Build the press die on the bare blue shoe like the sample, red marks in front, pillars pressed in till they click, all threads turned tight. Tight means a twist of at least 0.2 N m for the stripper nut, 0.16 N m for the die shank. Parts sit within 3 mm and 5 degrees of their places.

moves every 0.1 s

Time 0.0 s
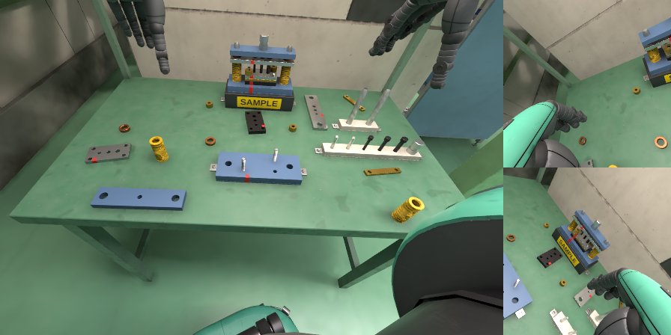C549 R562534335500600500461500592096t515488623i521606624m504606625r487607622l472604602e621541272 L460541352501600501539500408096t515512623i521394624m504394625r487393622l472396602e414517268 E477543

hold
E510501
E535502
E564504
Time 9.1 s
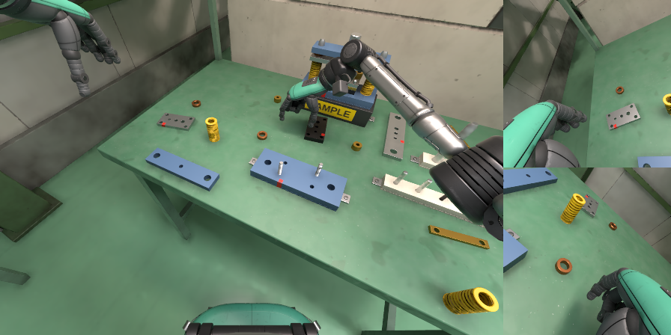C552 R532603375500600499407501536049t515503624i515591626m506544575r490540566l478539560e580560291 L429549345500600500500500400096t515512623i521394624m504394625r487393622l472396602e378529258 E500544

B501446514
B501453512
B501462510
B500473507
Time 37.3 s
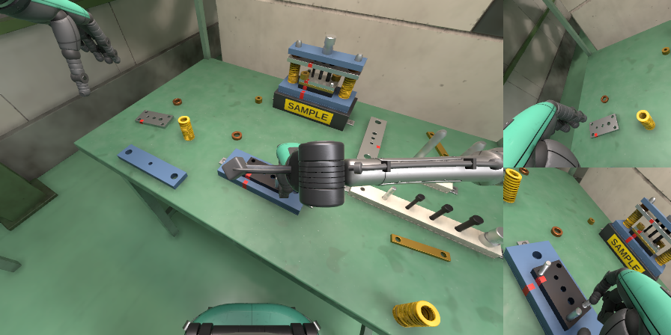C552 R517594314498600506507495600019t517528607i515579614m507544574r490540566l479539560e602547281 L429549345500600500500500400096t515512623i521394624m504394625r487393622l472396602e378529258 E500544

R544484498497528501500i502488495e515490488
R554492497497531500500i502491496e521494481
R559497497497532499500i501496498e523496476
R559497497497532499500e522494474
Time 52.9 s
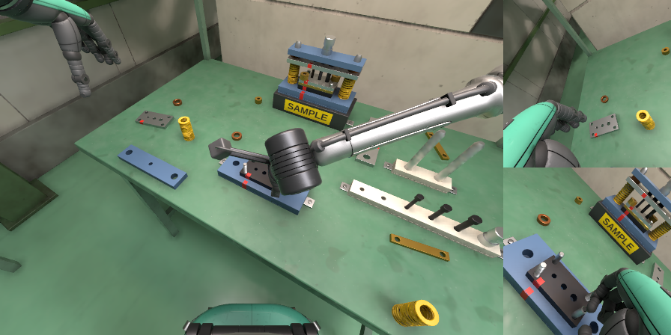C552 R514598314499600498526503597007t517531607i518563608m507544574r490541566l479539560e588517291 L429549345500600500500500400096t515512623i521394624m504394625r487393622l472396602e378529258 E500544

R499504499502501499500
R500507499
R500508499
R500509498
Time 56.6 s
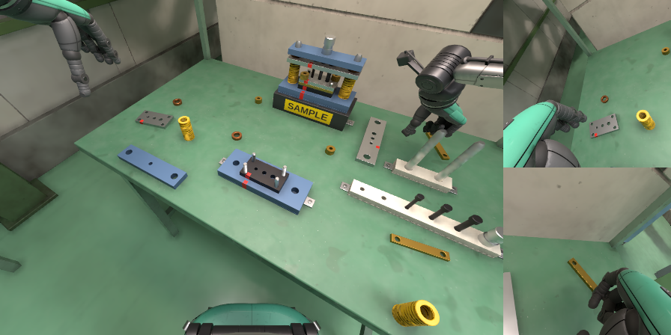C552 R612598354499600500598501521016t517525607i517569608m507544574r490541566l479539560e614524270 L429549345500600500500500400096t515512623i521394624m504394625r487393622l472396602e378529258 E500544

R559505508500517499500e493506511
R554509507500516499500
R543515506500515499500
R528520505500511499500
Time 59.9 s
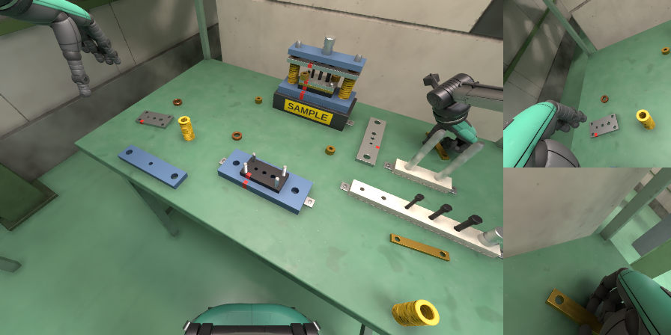C552 R638617360500600500600500493006t517531606i518560607m507544572r490541564l478539558e604537282 L429549345500600500500500400096t515512623i521394624m504394625r487393622l472396602e378529258 E500544

R500496500t501508497i502492497m500500497r500500497l501501498
R498489499500499501500m500500497l501500498
R488481498500494500500i501491496m500500497r500500497l500500498
R475477496500488500500m500500497r500500497l500500498
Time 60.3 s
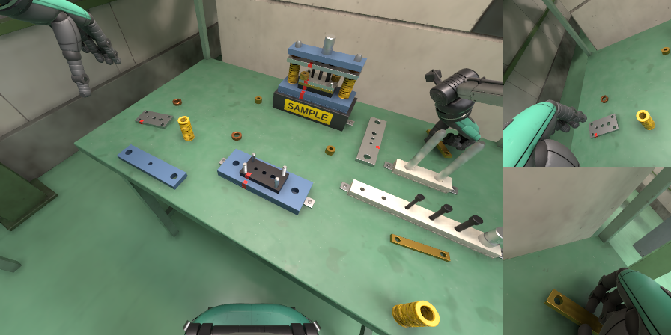C552 R636613359500600500600500497006t518532606i519560608m507544568r490540561l479540555e607534279 L429549345500600500500500400096t515512623i521394624m504394625r487393622l472396602e378529258 E500544

R459480494500484500500
R448486492500481500500i502491495m500500497r500501497l500501498
R442491492500480500500
R441493493500480501500
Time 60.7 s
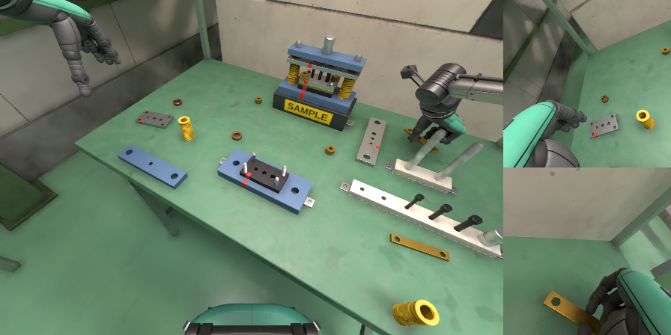C552 R615607356501600500597499523006t518532607i518560608m507544565r490541557l479541552e613529272 L429549345500600500500500400096t515512623i521394624m504394625r487393622l472396602e378529258 E500544

R440494493500480501500m500501498r499501499l500501499
R440493492500480500500e498493502
R441493491500480500500e497492503
R441493492500480501500r500501499e494495507
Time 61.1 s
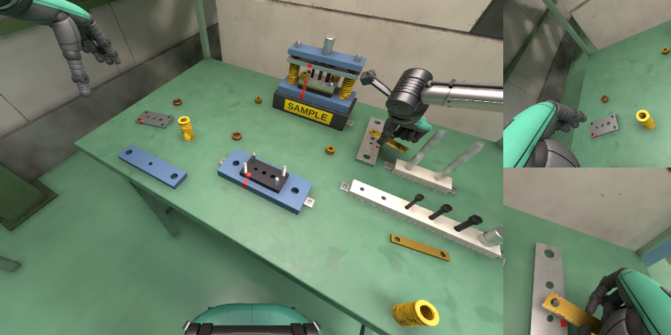C552 R590604353501600501586499551006t518532607i518560608m507545563r490542556l478542551e613526272 L429549345500600500500500400096t515512623i521394624m504394625r487393622l472396602e378529258 E500544

R441494492499481501500e492494509
R441493492499480500500
R441493492500480500500
R441494491500480501500e486496514
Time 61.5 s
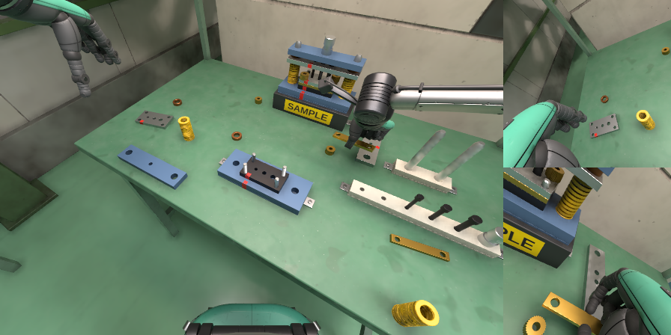C552 R564602349501600500568499574006t518532607i518560608m507545563r490543556l478542551e609525277 L429550345500600500500500400096t515512623i521394624m504394625r487393622l472396602e378529258 E500544

R441493492500480501500e483495516
R441493492500480500500e479494518
R440494491500480500500e478495518
R441492492500480501500e477496517
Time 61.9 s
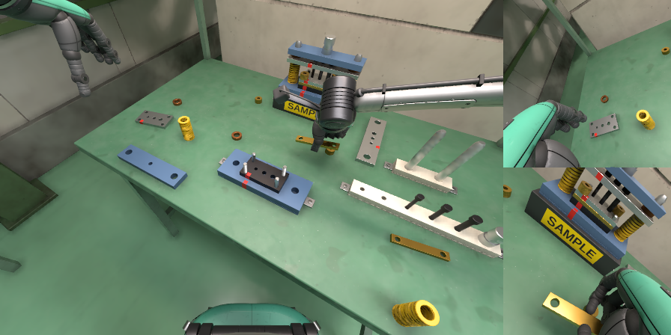C552 R539599345501600500543499590006t518532607i518560608m507545563r490543556l478542551e600522284 L429549345500600500500500400096t515512623i521394624m504394625r487393622l472396602e378529258 E500544

R441493491500481501500e475496517
R441493491500481501500e472497517
R445494492500481500500e473498515
R451494493500483500500e473498513
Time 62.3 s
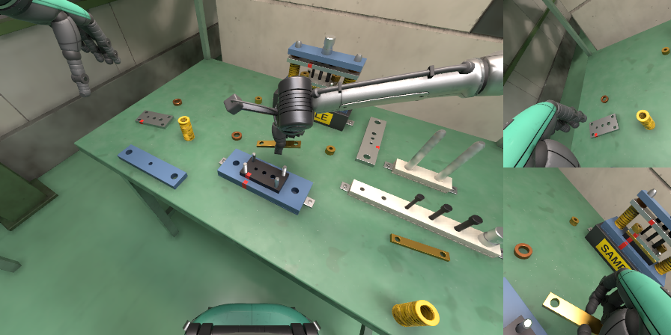C552 R514597341500600500515500599006t518532607i518560608m507545563r490543556l478542551e588521292 L429549345500600500500500400096t515512623i521394624m504394625r487393622l472396602e378529258 E500544

R463495495500487501500e479497509
R474496496500491501500
R488497498
hold
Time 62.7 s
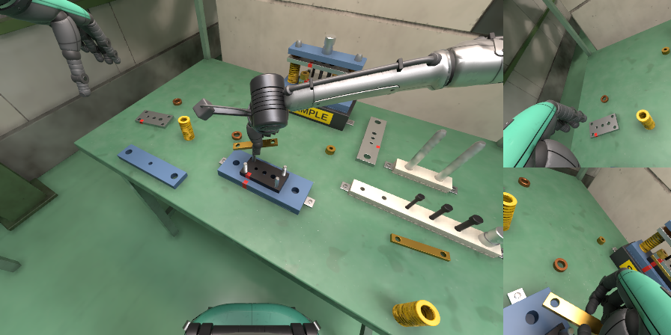C552 R502595339500600500502500600006t518532607i518560608m507545563r490543556l478542551e582520294 L429549345500600500500500400096t515512623i521394624m504394625r487393622l472396602e378529258 E500544

R500500500500500501500
hold
hold
R501499500 B500505494
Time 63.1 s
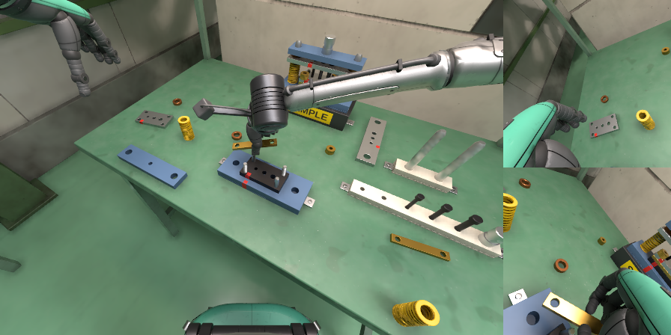C552 R502595340499600500501500600006t518532607i518560608m507545563r490543556l478542551e582520294 L429549345500600500500500400096t515512623i521394624m504394625r487393622l472396602e378529258 E500544

B499514482
B498524467
B498533454
B499542444
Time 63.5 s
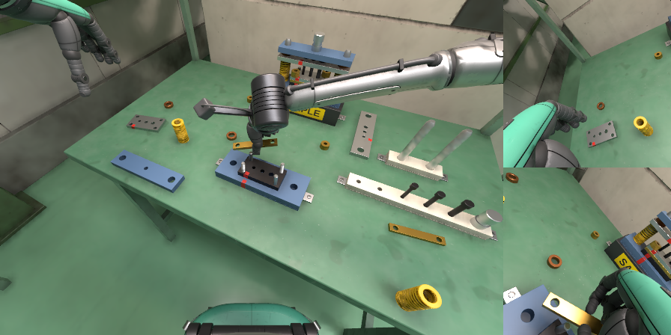C552 R502595340499600500502500600006t518532607i518560608m507545563r490543556l478542551e581520294 L429549345500600500500500400096t515512623i521394624m504394625r487393622l472396602e377529258 E500544

B499548436
B499551431
B499552428
Rt499508495 B499552429
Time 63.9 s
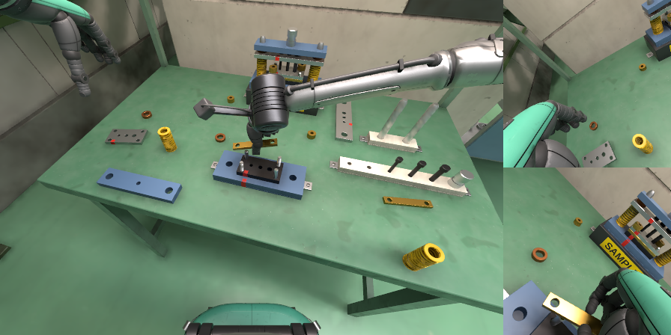C552 R502595340499600500501500600006t518532607i518560608m507545563r490543556l478542551e582520295 L429549345500600500500500400096t515512623i521394624m504394625r487393622l472396602e378529258 E500544

B499549433
B499544440
B499537449
B499528461
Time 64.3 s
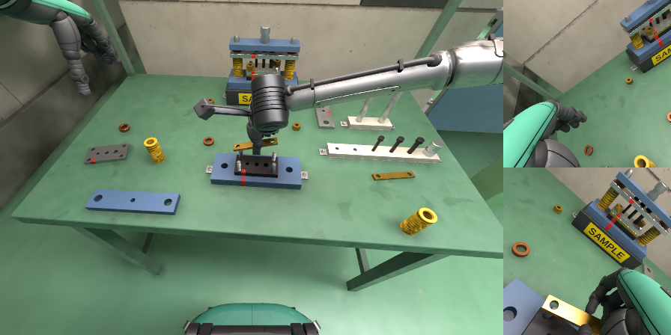C552 R502595340500600500501500600006t517532607i518560608m507545563r490543556l478542551e583520294 L429549345501600500500500400096t515512623i521394624m504394625r487393622l472396602e379529258 E500544

B499518475
R502499500500500500500 B499508489
R502499499
R502499499
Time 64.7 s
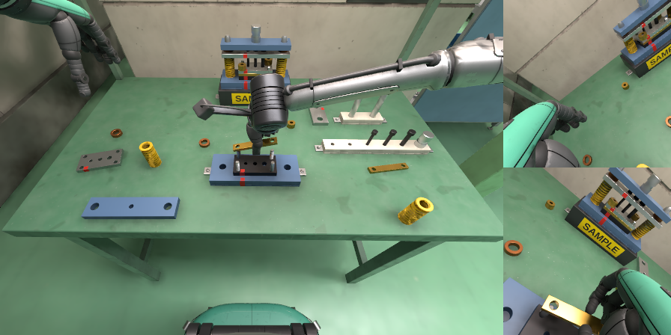C552 R502595339500600500502500600006t517532607i518560608m507545563r490543556l478542551e582520294 L429549345500600500500500400096t515512623i521394624m504394625r487393622l472396602e378529258 E500544

hold
hold
hold
R500505500
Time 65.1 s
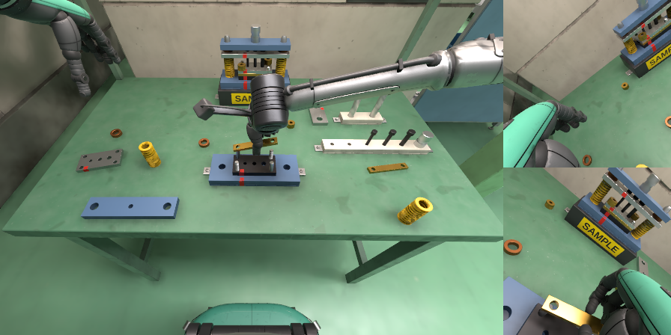C552 R502595339500600500501500600006t517532607i518560608m507545563r490543556l478542551e582520294 L429549345500600500500500400096t515512623i521394624m504394625r487393622l472396602e378529258 E500544

R501510500
R501508500
R501503500
hold
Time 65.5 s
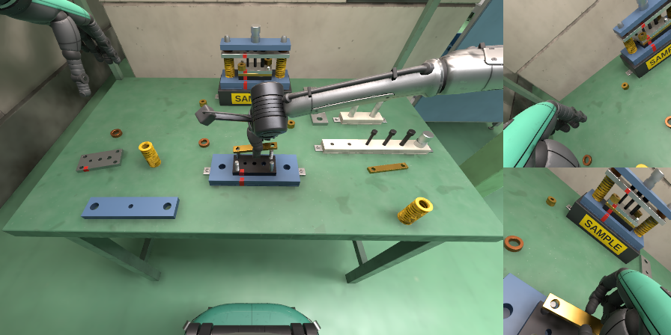C552 R502598340500600500501500600006t517532607i519560608m507545563r490543556l478542551e582522295 L429549345500600500500500400096t515512623i521394624m504394625r487393622l472396602e378529258 E500544

hold
R500499500
hold
R500498500499500501500
R500498500498501503500
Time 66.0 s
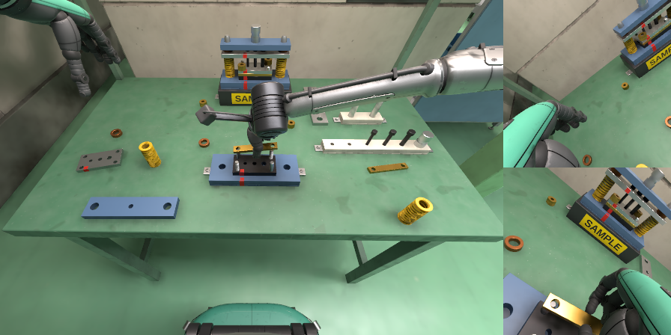C552 R502598340499600499501501600006t517532607i519560608m507545563r490543556l478542551e582522295 L429549345500600500500500400096t515512623i521394624m504394625r487393622l472396602e378529258 E500544

R500498501497502506500
R500497501496502507500
R501497501496501506500
R501498500497501506500
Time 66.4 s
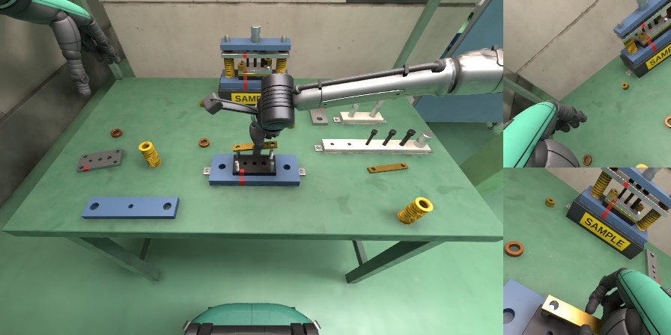C552 R502597340490599494504506600006t517532607i519560608m507545563r490543556l478542551e585523294 L429549345500600500500500400096t515512623i521394624m504394625r487393622l472396602e378529258 E500544

R500498500497501505500
hold
R500499500
hold
hold
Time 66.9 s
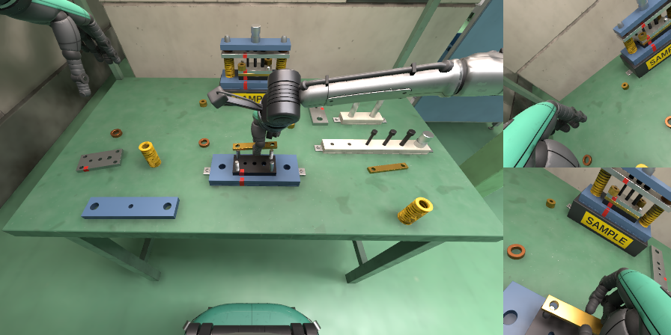C552 R502597340486599492504509600006t517532607i519560608m507545563r490543556l478542551e587524293 L429549345500600500500500400096t515512623i521394624m504394625r487393622l472396602e378529258 E500544

hold
hold
R501499499
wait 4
R500500500500501502500
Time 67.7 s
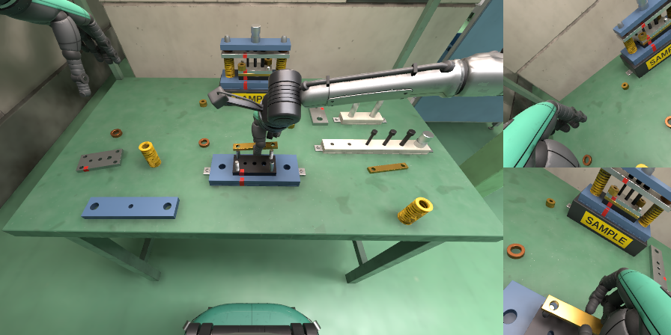C552 R502597340486599492504509600006t517532607i519560608m507545563r490543556l478542551e587524293 L429549345500600500500500400096t515512623i521394624m504394625r487393622l472396602e378529258 E500544

R500501500500501503500
R500501500499500503500
R500501500499500502500
R500501500500500502500
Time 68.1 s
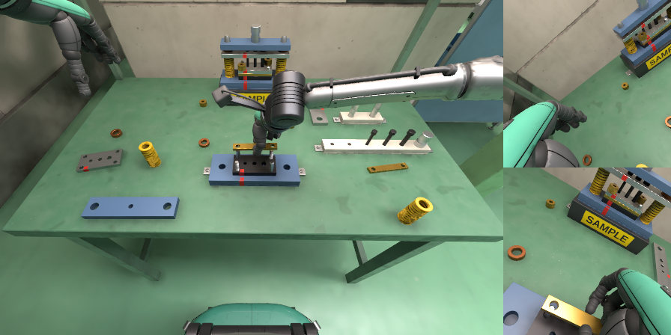C552 R502598340482598491505510599006t517532607i519560608m507545563r490543556l478542551e588525292 L429549345500600500500500400096t515512623i521394624m504394625r487393622l472396602e378529258 E500544

R500501499500501503500
R500500499500501503500t501507496
R500500499499500503500
R500501500499500503500
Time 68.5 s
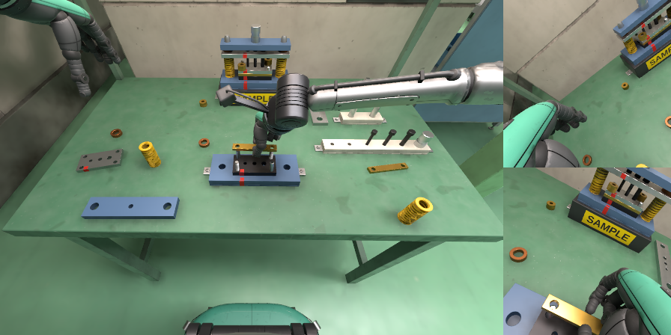C552 R502598339477597490505511599006t517532607i519560608m507545563r490543556l478542551e590526292 L429549345500600500500500400096t515512623i521394624m504394625r487393622l472396602e378529258 E500544

hold
R500502500
R500502500e500498500
R501503499e497498501
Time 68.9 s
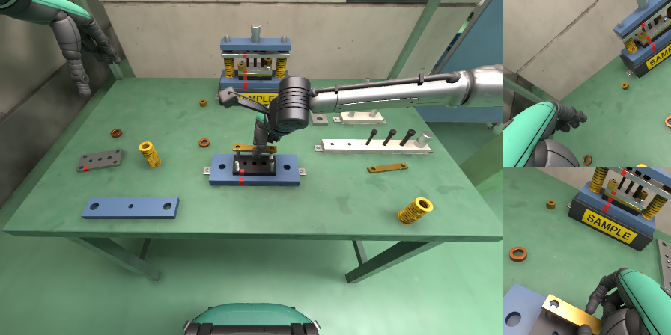C552 R502599340477597490505511599006t517532607i519560608m507545563r490543556l478542551e590526291 L429549345500600500500500400096t515512623i521394624m504394625r487393622l472396602e378529258 E500544

R501501500500500499500
R500501500
R500501500500500499500
R500501499500500498500
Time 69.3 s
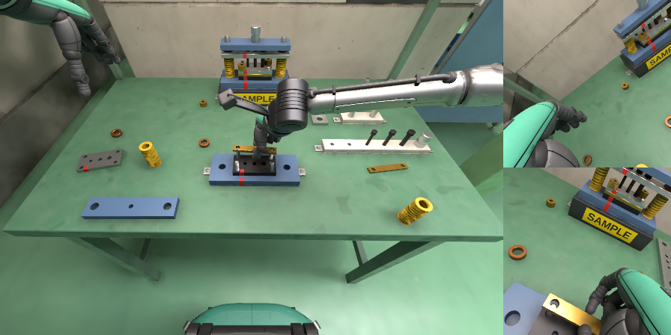C552 R502600340478597490505511599006t517532607i519560608m507545563r490543556l478542551e589526292 L429549345500600500500500400096t515512623i521394624m504394625r487393622l472396602e378529258 E500544

R500501499
hold
R500501500
R500500500
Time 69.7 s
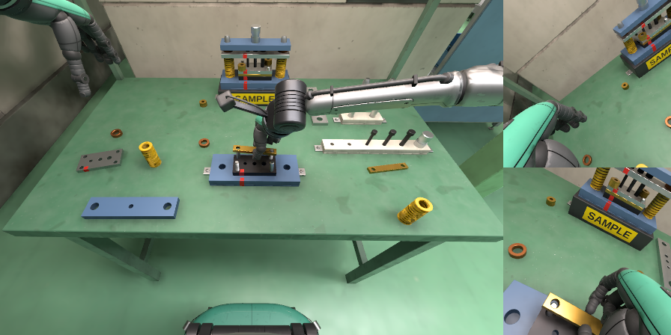C552 R502601340479597490505511599006t517532607i519560608m507545563r490543556l478542551e589526292 L429549345500600500500500400096t515512623i521394624m504394625r487393622l472396602e378529258 E500544

hold
hold
R500498500500500499500
R500497500500500498500
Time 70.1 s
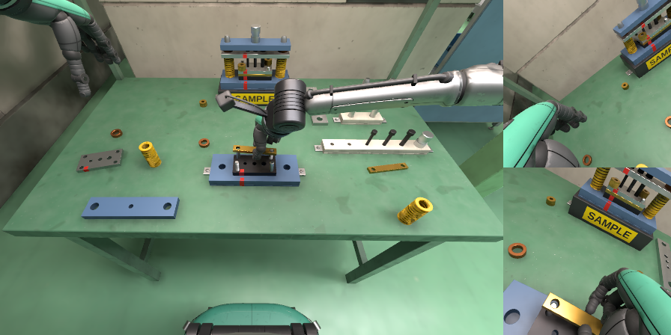C552 R502600340480597490505511599006t517532607i519560608m507545563r490543556l478542551e589526292 L429549345500600500500500400096t515512623i521394624m504394625r487393622l472396602e378529258 E500544

R499496500500499497500
R499495500500499497500
R499495499500499497500
R500496499499499497500
